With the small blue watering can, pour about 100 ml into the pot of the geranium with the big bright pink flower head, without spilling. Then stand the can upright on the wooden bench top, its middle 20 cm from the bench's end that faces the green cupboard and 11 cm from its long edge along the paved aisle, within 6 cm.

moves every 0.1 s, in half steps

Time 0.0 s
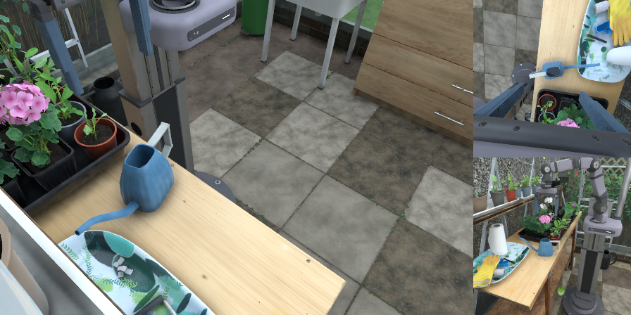C550 R453586368500600500438500421128e460508443

R500500500500500500460
R501504503500504500460
R504512506500512500460
R507520514500520500468
R511526520500528500500
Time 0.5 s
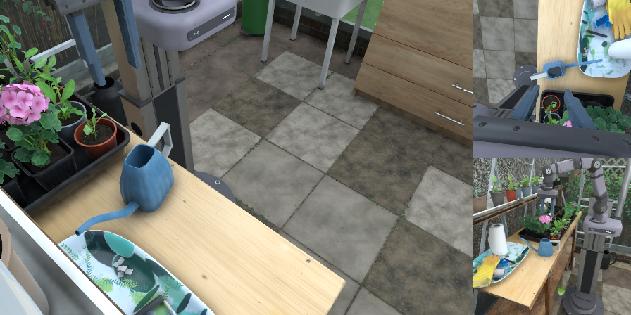C550 R454590370500600500430500429058e460508445

R513532521500534500500
R512534523500536500500
R512536523500536500500
R512534523500536500500
R513534525500536500500
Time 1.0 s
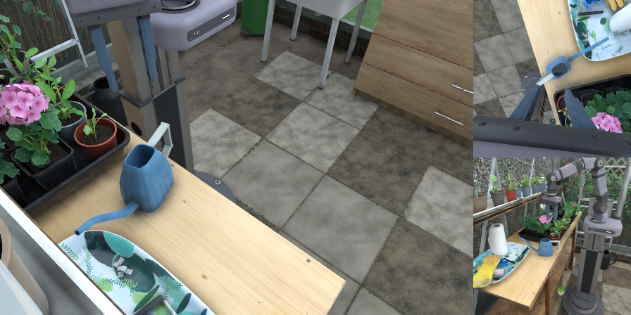C550 R457599377500600500410500457058e461506449

R513536525500536500500
R512536523500538500500
R512536523500538500500
R514534523500536500500
R513534525500536500500
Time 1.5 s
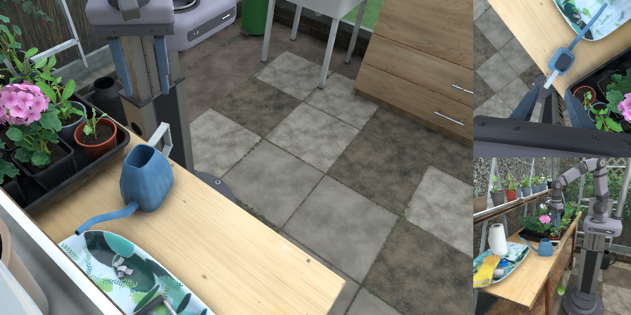C550 R461609383500600500400500491058e462506452

R511534524498536499500
R512536523498536499500
R512534523500536500500
R512532523500534500500
R511528520501530498500
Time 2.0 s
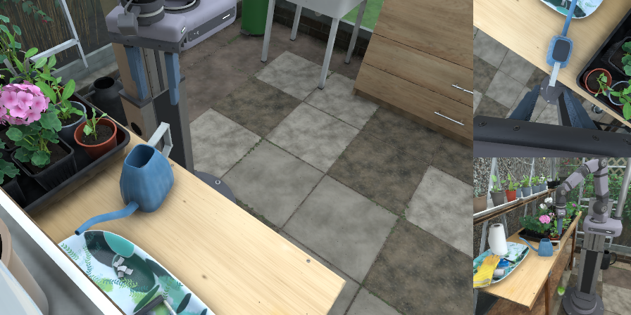C550 R464619390500600500403500525058e463505453

R507522514501522498500
R503512508500512500500
R503504503
hold
hold
R498502499
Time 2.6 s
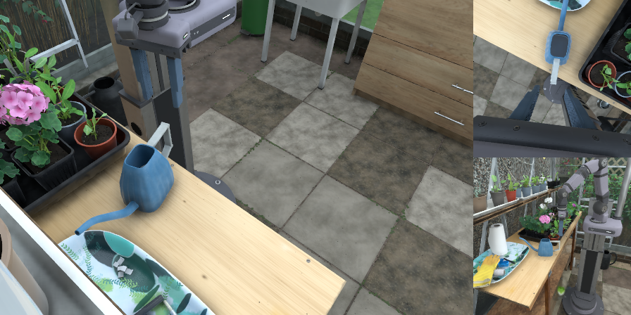C550 R465621391500600500405500532058e463505453

R498518499
R500538500
R498562499
R498578499
R497584501
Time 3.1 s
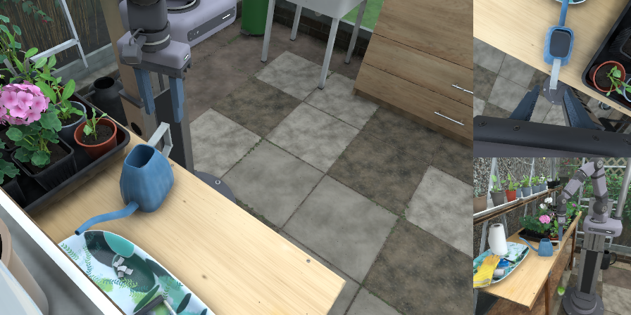C550 R465634391500600500405500532058e463508444

R498580499
R500576500
R500570500
R500556500
R500542500
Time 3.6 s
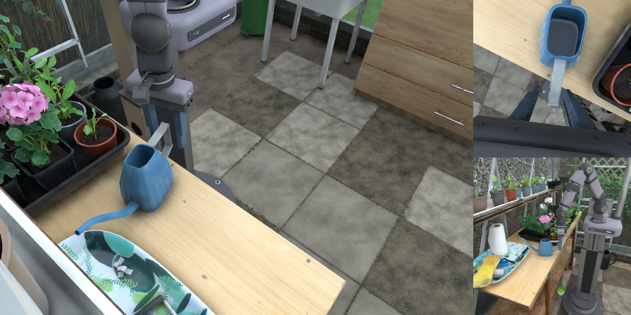C550 R464654391500600500405500532058e463516428

R500522500
hold
hold
R500500500
hold
R500500500500500500460
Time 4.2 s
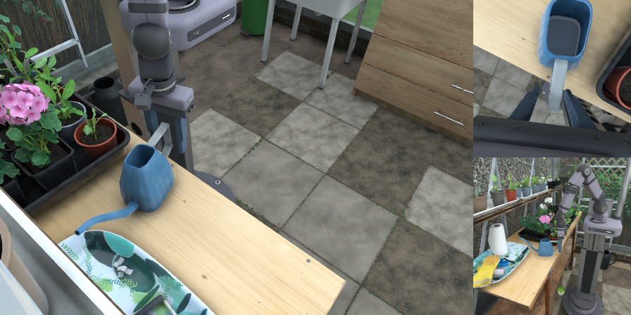C550 R464657391500600500405500532058e463517426

R500500500500500500460
R500500500500500500460
R500500500500500500471
hold
hold
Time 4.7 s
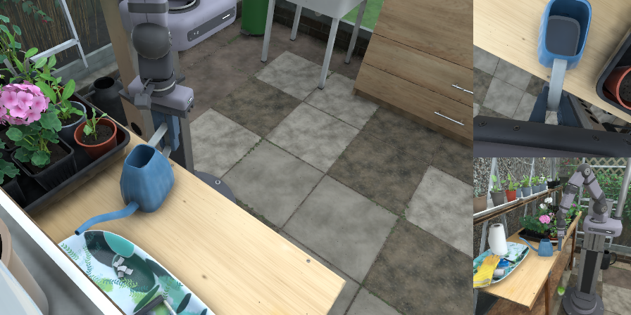C550 R464657391500600500405500533018e463517426

hold
hold
R500482500
R501464498500502500500
R511454494499510497500
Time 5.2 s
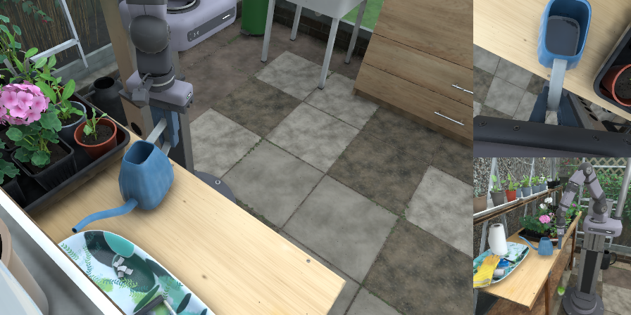C550 R465652391501600501406500534018e463516429

R523452497502518496500
R531462494502526496500
R534474493502530494500
R535484493502530494500
R536486491502530494500
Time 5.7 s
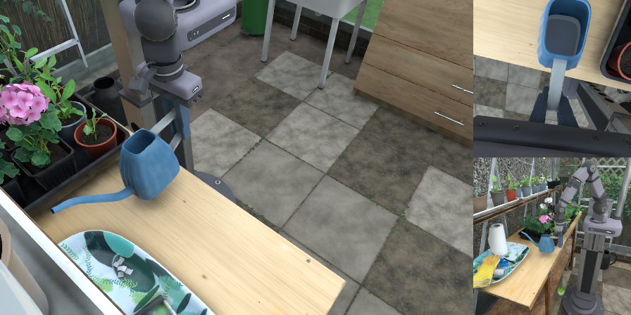C550 R474644390506600505418502558018e465513433

R538488492502530494500
R538490492502532494500
R538490492502532494500
R538492492502532494500
R539492490502532494500
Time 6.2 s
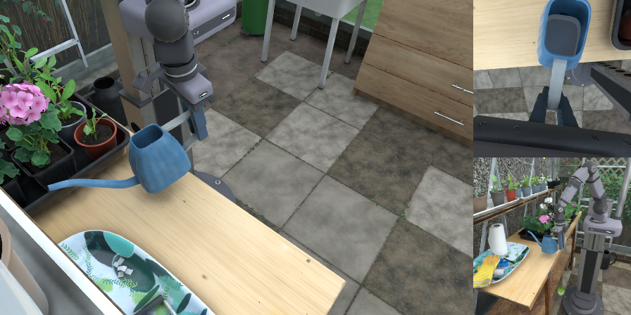C550 R485642388514599507440503580018e467513432

R538492492503532493500
R538490492502532494500
R536490491502532494500
R539490490502532494500
R539492490502532494500
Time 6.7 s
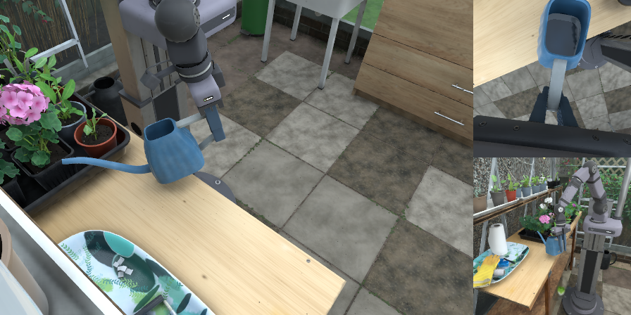C550 R495640386523597505468502595018e469514432

R536492491504532495500
R532492492503530497500
R525494493501522498500
R519494497501514498500
R509496499
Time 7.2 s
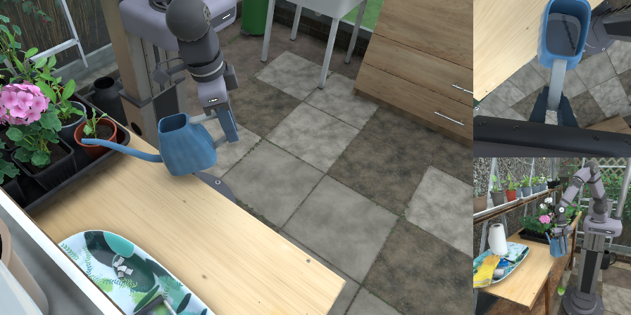C550 R503638384528596503489500599018e471514432

R501498498499502502500
hold
hold
R489490500501500498500
R478480500501500492500
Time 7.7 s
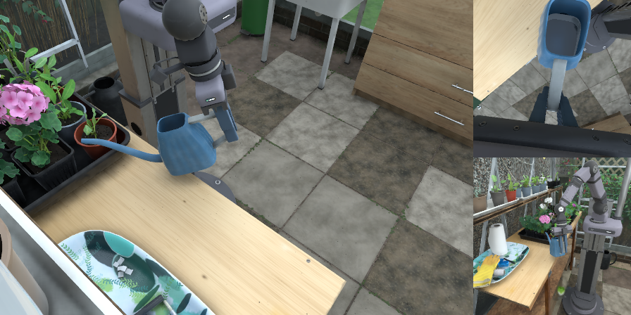C550 R502637384530595503490500599018e470514432

R468474499501500487500
R463472500502500486500
R461474499503500488500
R460476496501500492500
R460480498502500494500
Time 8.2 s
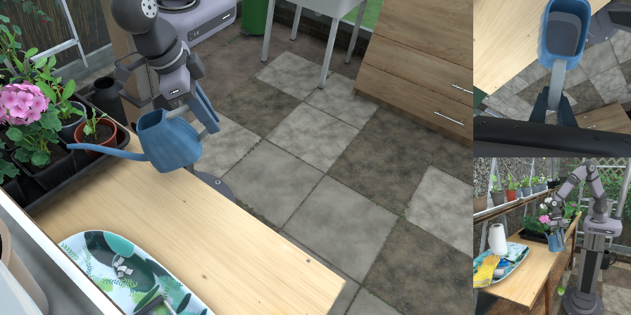C550 R492630383543590504490500599018e462512434

R461484499502500496500
R462484497502500496500
R465480496500500496500
R470472498501500494500
R477462499500500489500
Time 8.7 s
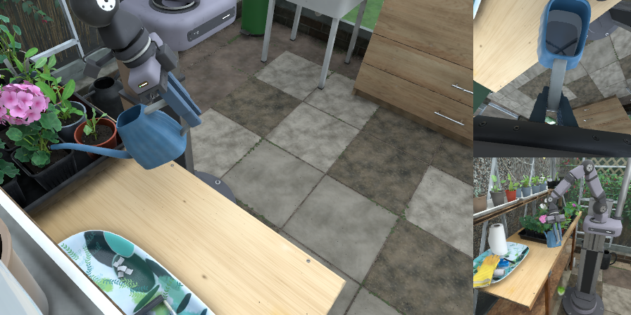C550 R483624382550587505490500600018e457512435

R483458499501500487500
R486456498502500486500
R487460499501500487500
R489468500502498490500
R496480500
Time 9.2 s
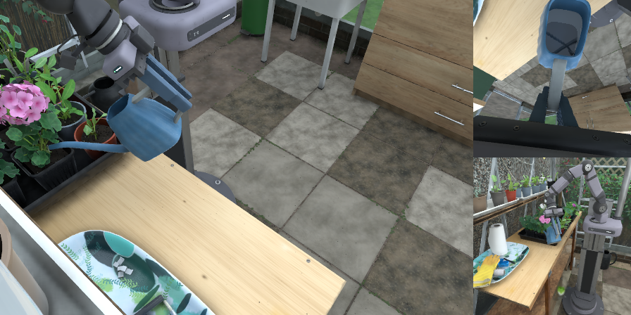C550 R479614382561579507489499599018e453512436

R498492499500500500500
R499496502
R497496501500500500500
R498496499501500498500
R498496499
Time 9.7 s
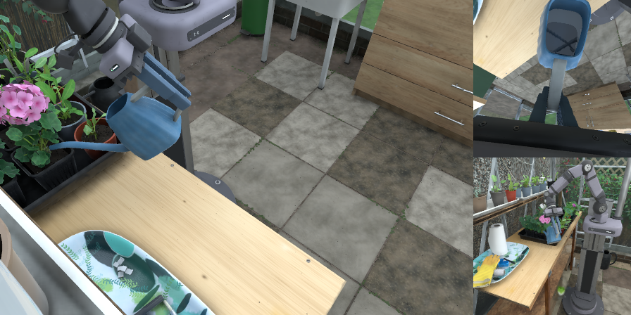C550 R479613382562578507490499599018e452512436

R498496499
R497496501
R497496501498500499500
R498496499
R498496499
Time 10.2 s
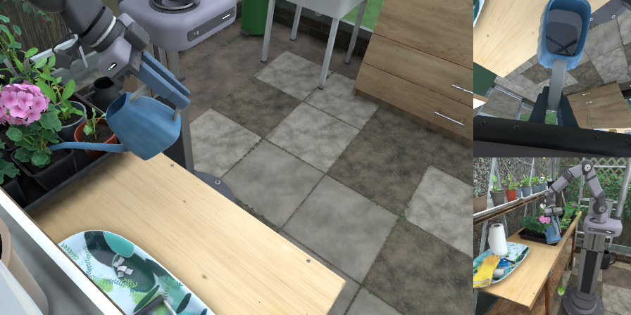C550 R479612382563577507490500599018e452512436

R497496501
R497496501500500500500
R497496501
R498496499
R498496499
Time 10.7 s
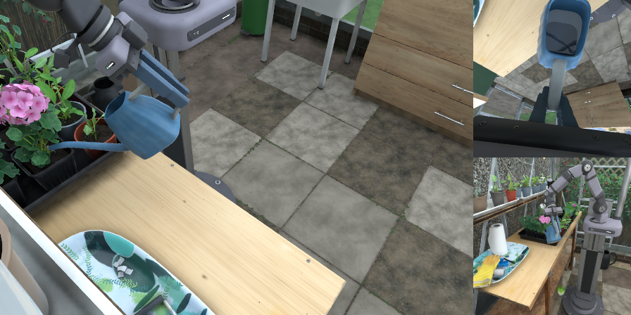C550 R478612382563577507490500599018e451512436

R498496499500500500500
R498496499
R498496499
R497496501
R497496501500500500500
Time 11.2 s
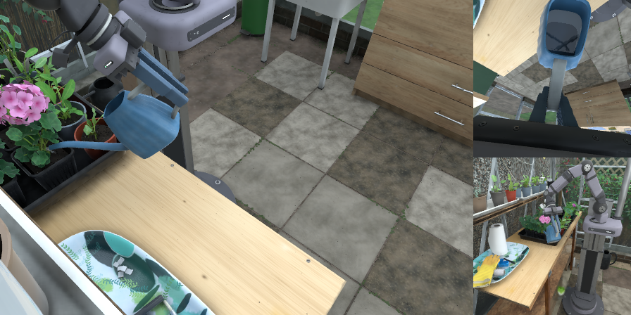C550 R478611382564576507490500599018e451512436

R497496501
R498496499
R500496500500500500500
R499496502
R497496501
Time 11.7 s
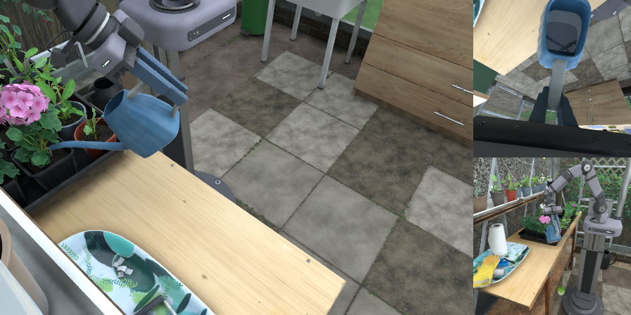C550 R478610382565576507490500599018e451512436

R497496501500500500500
R498496499
R498496499
hold
R497496501500500500500
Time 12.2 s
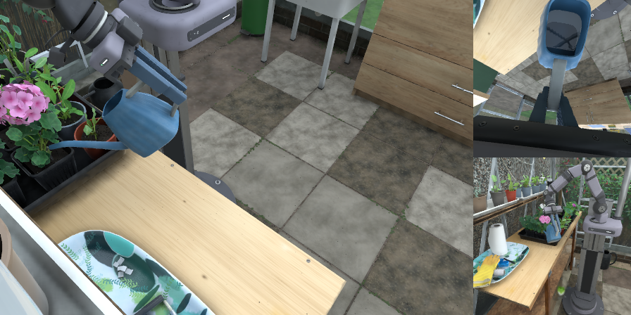C550 R478609382566575507490500599018e451512436

R497496501
R498496499500500500500
R498496499
R497496501500500500500
R497496501
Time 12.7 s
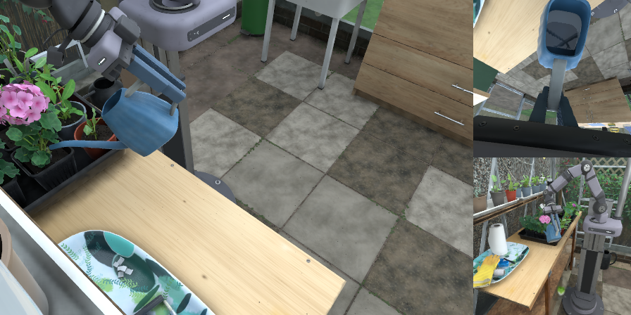C550 R477608382567574507490500599018e450512436

R498496499500500500500
R498496499
R498498499500500500500
R497496501
R497496501500500500500
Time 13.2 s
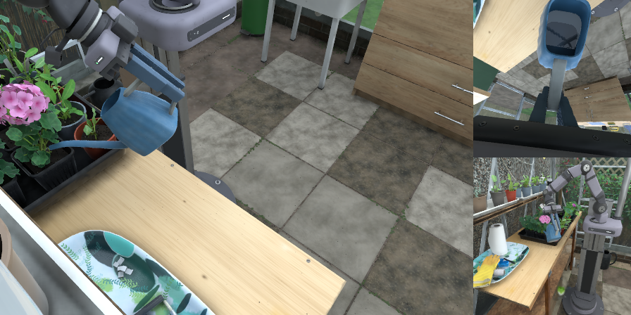C550 R477608382567574507490500599018e450513436

hold
R500498500
hold
hold
hold
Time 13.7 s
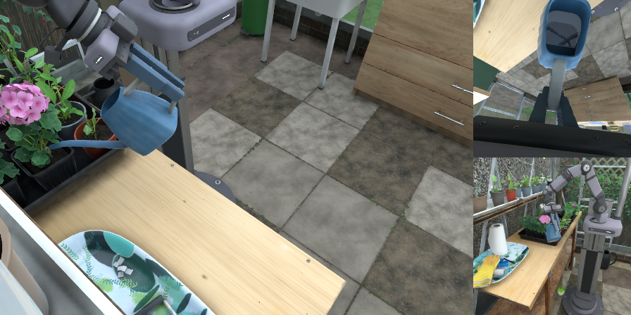C550 R477608382568573507490500599018e450513436

hold
hold
R504512502499500506500
R508526501500500511500
R513540499497500516500
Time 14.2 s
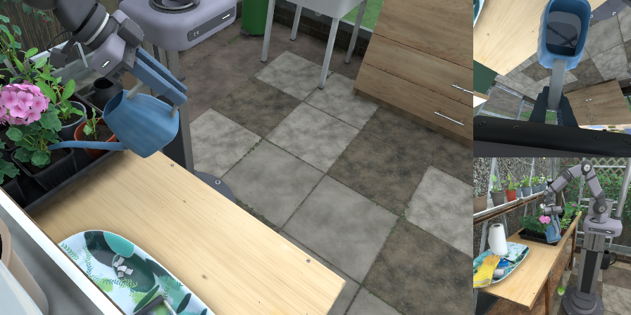C550 R478612382564577507490499599018e451512436

R517548501498500521500
R519550502498500521500
R517550501498500521500
R514542502499500517500
R513532501499500513500
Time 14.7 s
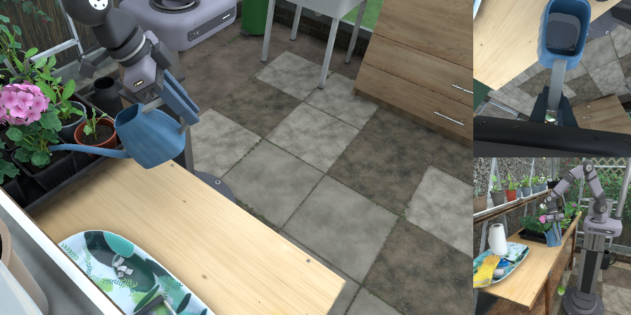C550 R483625382550586506490499599018e456512434

R521522502498500510500
R532514503499500508500
R540512504499502508500
R546514504499500508500
R552522505498500514500
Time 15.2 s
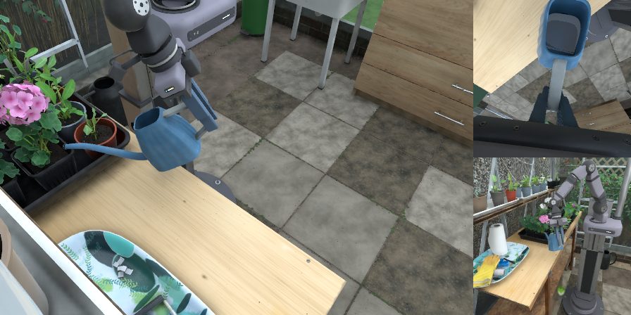C550 R493630383543590505490500599018e461512434

R555532504498500521500
R559536495495496526500
R560538482495490528500
R559532464494482525500
R555526447493474521500
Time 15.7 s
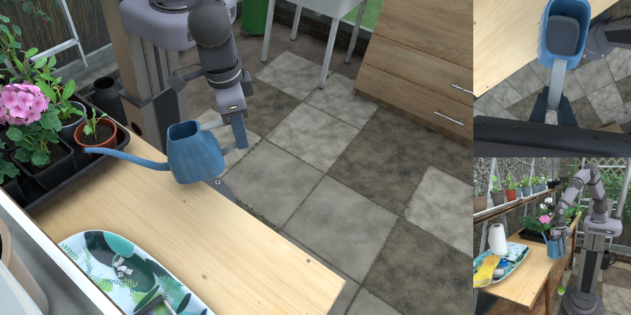C550 R509639378520598504479501598018e475517429

R550520439493470517500
R548518433494468515500
R547514431495466513500
R545514430493466512500
R541514435493470510500
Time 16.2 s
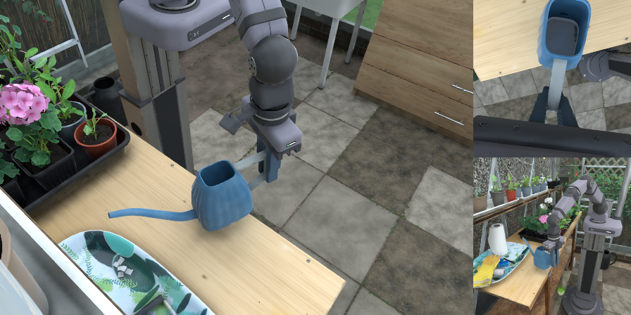C550 R522645360506600503449501586018e488532417

R537514439493472510500
R534518445494474508500
R528522453494478508500
R520528469496486505500
R510530482497494503500
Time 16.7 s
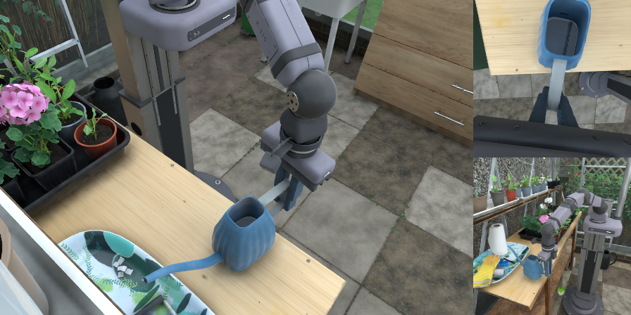C550 R530652349500600501434499575018e495549409

R503532493
R501528498497500501500
R500516500
hold
hold
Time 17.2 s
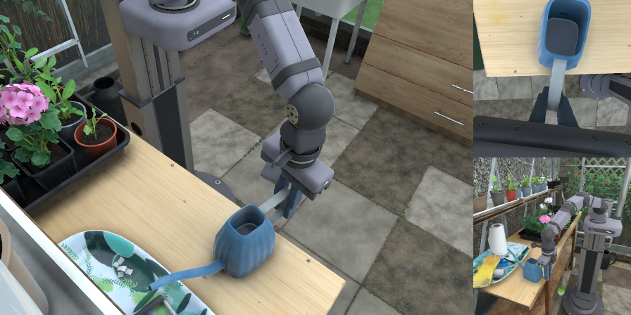C550 R530657348500600500433500575018e496553408

hold
R498500499500500500540
R498500499500500500540
R500500500500500500540
R500500500500500500540
